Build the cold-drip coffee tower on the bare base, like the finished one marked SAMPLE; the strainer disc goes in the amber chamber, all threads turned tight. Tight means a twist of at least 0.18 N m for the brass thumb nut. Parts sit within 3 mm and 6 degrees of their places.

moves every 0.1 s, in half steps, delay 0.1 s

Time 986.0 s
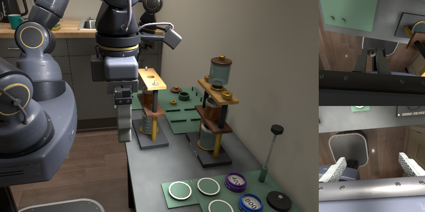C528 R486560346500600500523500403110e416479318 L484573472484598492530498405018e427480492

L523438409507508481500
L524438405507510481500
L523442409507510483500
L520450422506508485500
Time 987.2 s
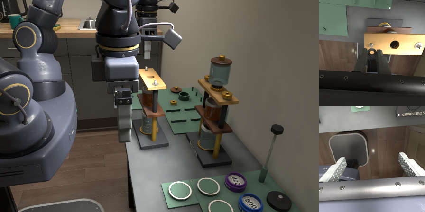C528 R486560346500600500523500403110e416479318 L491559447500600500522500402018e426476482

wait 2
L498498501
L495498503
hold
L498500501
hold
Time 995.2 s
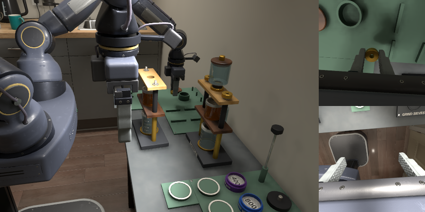C528 R486560346500600500523500403110e416479318 L519607487500600500522500402027e455502494

L483416433
L482420424
L478424421
L479426419
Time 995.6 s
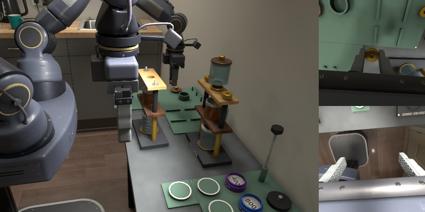C528 R486560346500600500523500403110e416479318 L516591473500600500522500402027e449492487

L479430419
L480432417
L480434417
L479436413
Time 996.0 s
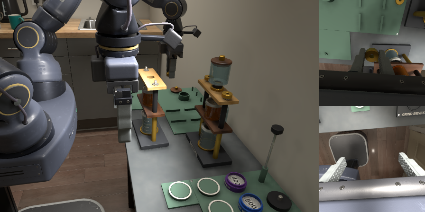C528 R486560346500600500523500403110e416479318 L512575454500600500522500402027e445485481

L477438411
L477440411
L476442408
L476448406
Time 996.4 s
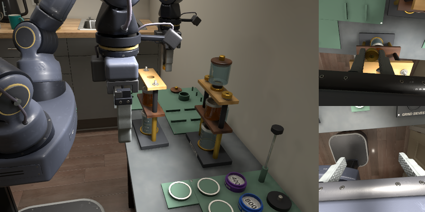C528 R486560346500600500523500403110e416479318 L508564438500600500522500402027e442482473

L476460406
L480486422
L484508446e512506479
L491512475
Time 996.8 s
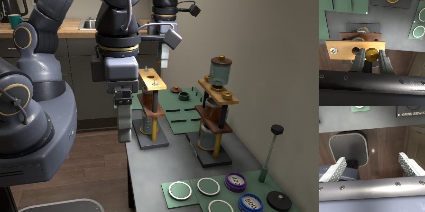C528 R486560346500600500523500403110e416479318 L504559420500600501522501402027e443481465

L496506493
hold
hold
L486514498
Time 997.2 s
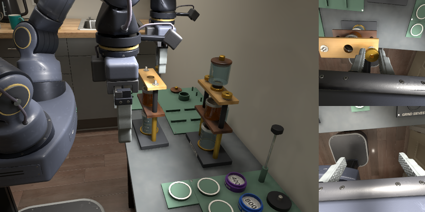C528 R486560346500600500523500403110e416479318 L503560418500600500522500402027e444482465

L478528498
L480532498
L489526501
L498524501
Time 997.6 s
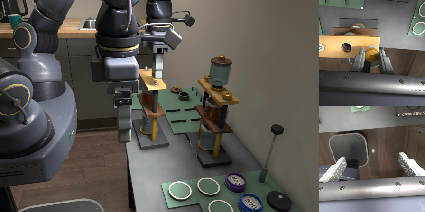C528 R486560346500600500523500403110e416479318 L500565417500600500522500402027e444482465

L499520502
L498512501
hold
hold
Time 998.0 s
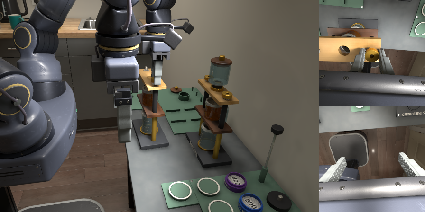C528 R486560346500600500523500403110e416479318 L500569417500600500522500402027e445482465

L498502499498546499500
L498502499498592499500
L498500499500616500500
L498500501500620500500
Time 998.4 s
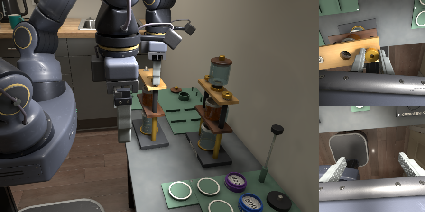C528 R486560346500600500523500403110e416479318 L500569417500600500483500402027e447484468

L498500501498620499500
L498500501498618499500e519520528
L498500501500616500500
L499500502500614500500
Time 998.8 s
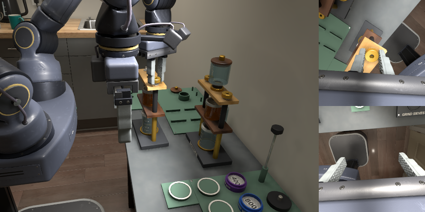C528 R486560346500600500523500403110e416479318 L500569417500600500416500446027e450488473

L499500502500618500500
L499500502500618500500
L499500502500620500500e520528526
L499500502498618499500
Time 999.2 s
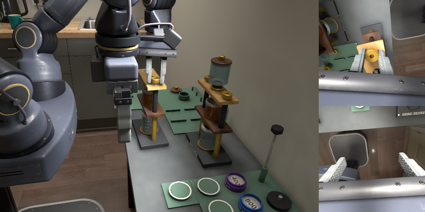C528 R486560346500600500523500403110e416479318 L500569417500600500407500536027e454492477

L499500502498616499500
L501500502501616498500
L501500502501616498500
L501500502501618498500
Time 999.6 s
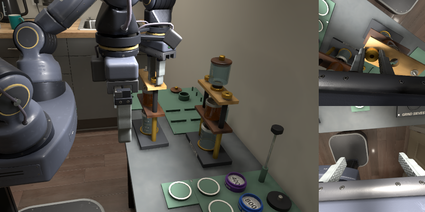C528 R486560346500600500523500403110e416479318 L500569417500600500453500589027e457497481

L502500501500616500500e520532518
L502500501500618500500
L502500501498618499500
L500500500499610498500
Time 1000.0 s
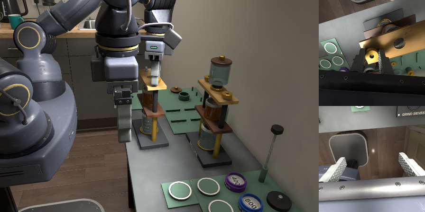C528 R486560346500600500523500403110e416479318 L500569417499600500533500595027e461503484

L500500500499572498500
L502500501501530498500
hold
hold
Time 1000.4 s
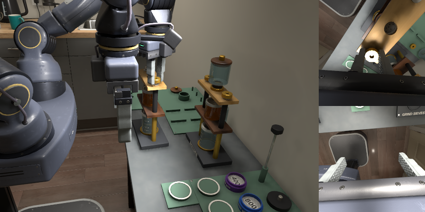C528 R486560346500600500523500403110e416479318 L500569417500600500569500572027e462505485

L500500500498500499510
L500500500498500499509
L500500500501498498500
L500500500501498498500
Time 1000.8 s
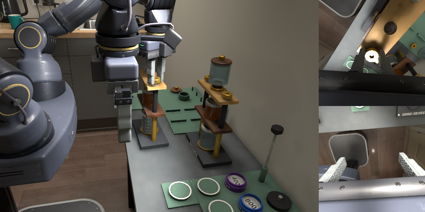C528 R486560346500600500523500403110e416479318 L500569417500600500569500572029e462505485

hold
hold
L498498499500492500500
L498498499500454500500e497494495
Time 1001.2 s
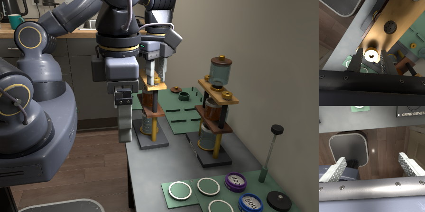C528 R486560346500600500523500403110e416479318 L500569417500600500568500573036e462505485

L498498501500412500500
L498498501500386500500
L498498501500382500500
L498498501500382500500e485474487
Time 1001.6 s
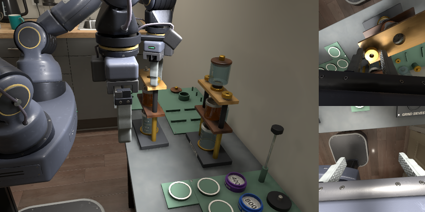C528 R486560346500600500523500403110e416479318 L500569417500600500505500600036e459500483

L496498501500384500500
L496498501501382498500
L498498501501384498500
L498498501500382500500
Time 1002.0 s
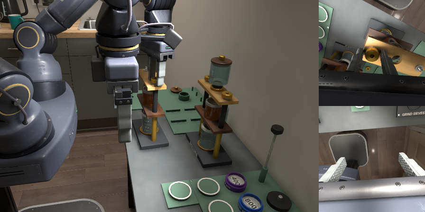C528 R486560346500600500523500403110e416479318 L500569417500600500423500564036e455494480

L498498501500382500500e486480484
L498498501500382500500
L498498501500384500500
L498498499500386500500
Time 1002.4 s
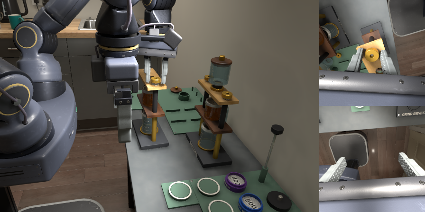C528 R486560346500600500523500403110e416479318 L500569417500600500400500497036e452490476

L498498501500382500500
L498498501500382500500
L498498501500382500500
L498500501501384498500e487486480
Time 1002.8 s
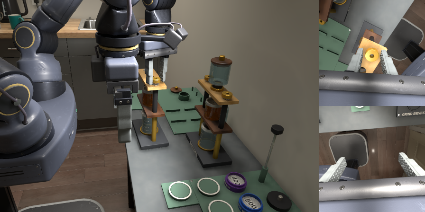C528 R486560346500600500523500403110e416479318 L500569417500600500435500424036e448486470

L498498501501386498500
L498498501500382500500
L498498501498382499500
L498500501498382499500
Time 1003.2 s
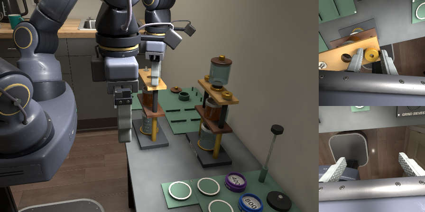C528 R486560346500600500523500403110e416479318 L500569417500600500511500401036e445483466

L498498501500384500500
L498498501500384500500
L498498501500384500500
L498500501500382500500
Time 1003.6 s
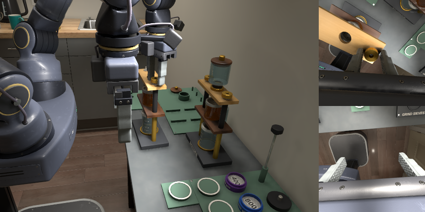C528 R486560346500600500523500403110e416479318 L500569417500600500586500449036e442480460

L498498501500384500500
L498498501500384500500e488494476
L498498501501382498500
L498500501501382498500
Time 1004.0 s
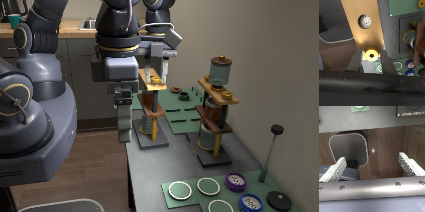C528 R486560346500600500523500403110e416479318 L500569417500600500598500518036e439479455

L498500501500390500500
L498498501500430500500
L498498501500470500500
hold
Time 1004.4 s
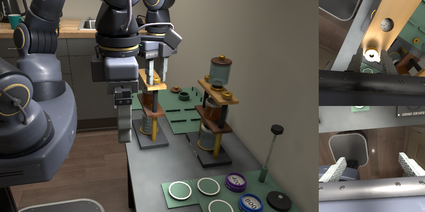C528 R486560346500600500523500403110e416479318 L500569417500600500576500566036e437478450

hold
L498498501500502500486
hold
hold
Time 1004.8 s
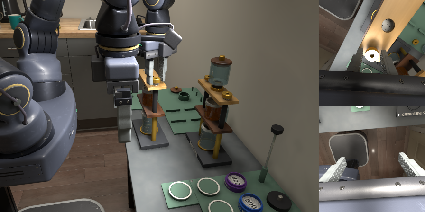C528 R486560346500600500523500403110e416479318 L500569417500600500576500565036e437478450

hold
L498500501
hold
L498500501498508499500
L498500501500546500494
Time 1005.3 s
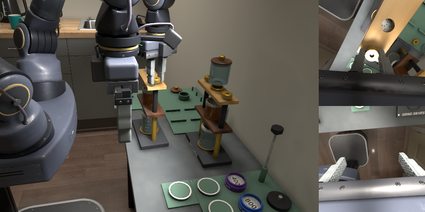C528 R486560346500600500523500403110e416479318 L500569417500600500577500564027e437478450

L498500501501588498500
L498500501500612500500
L498500501500618500500
L499500502500616500500
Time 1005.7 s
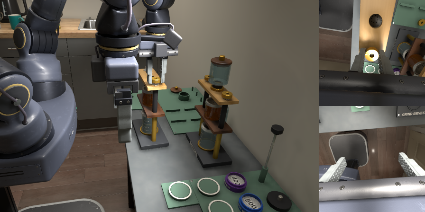C528 R486560346500600500523500403110e416479318 L500569417500600500600500500027e439479455

L499500502500618500500e519510536
L499500502500618500500
L499500502500618500500
L499500502500614500500
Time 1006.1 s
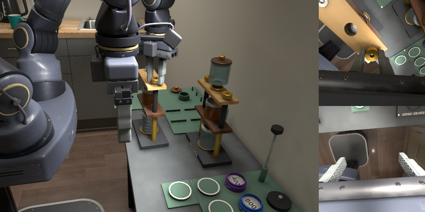C528 R486560346500600500523500403110e416479318 L500569417500600500567500426027e443481462

L499500502500616500500
L499500502500618500500
L499500502500618500500
L500500500500618500500
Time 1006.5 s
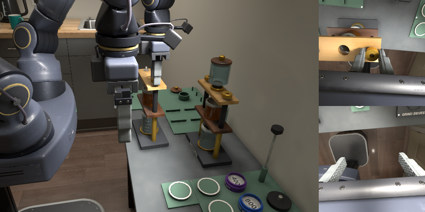C528 R486560346500600500523500403110e416479318 L500569417500600500491500400027e445483467

L500500500500616500500
L500500500500618500500e522522527
L500500500500616500500
L500500500500616500500
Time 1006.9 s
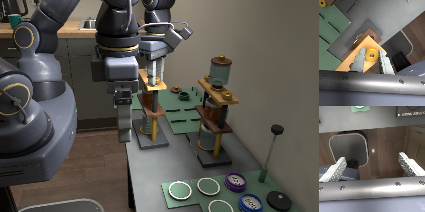C528 R486560346500600500523500403110e416479318 L500569417500600500421500439027e449487472

L500500500500616500500
L500500500500618500500
L500500500500616500500
L498500499500618500500e520528524
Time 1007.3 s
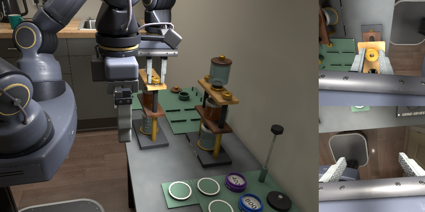C528 R486560346500600500523500403110e416479318 L500569417500600500400500505027e452491476

L498500499500618500500
L498500499500616500500
L498500499500616500500
L498500499500618500500
